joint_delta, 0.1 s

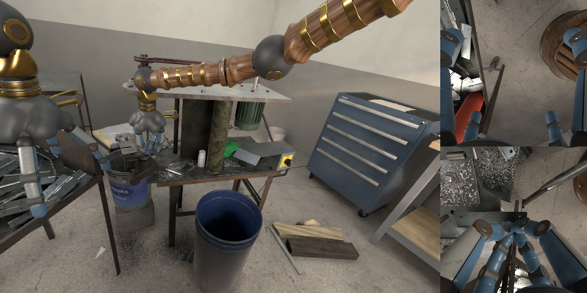R joints 1 52 -77 49 50 -72 -86, 750 62 194, 7 0 -100, -70 71 -5, 2, tips 0 -10 178, 11 -1 179, -1 11 179, -11 0 179. L joints 83 51 -108 121 48 -97 132, 493 323 321, 0 0 -100, 0 -100 0, 195, tips 0 110 179, 110 0 179, 0 -110 179, -110 0 179. Torso joints 519. Camera 18 190 643, 73 -47 -49, -47 -87 14

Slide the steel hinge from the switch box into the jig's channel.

R496501502491500510491498t500512493i480501488m501481488r519500488
